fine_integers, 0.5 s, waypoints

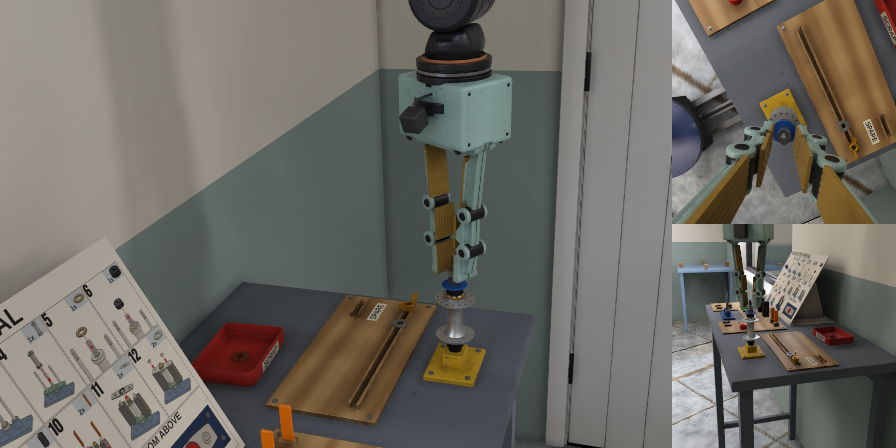R 763 -93 166, 0 0 -100, 82 -57 0, 27. Camera 548 861 612, 34 -86 -37, -94 -35 -6
76323,-9257,16553,27813,14579,33,2727

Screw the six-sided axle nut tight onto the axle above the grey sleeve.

76325,-9237,16561,19605,24548,37,2728
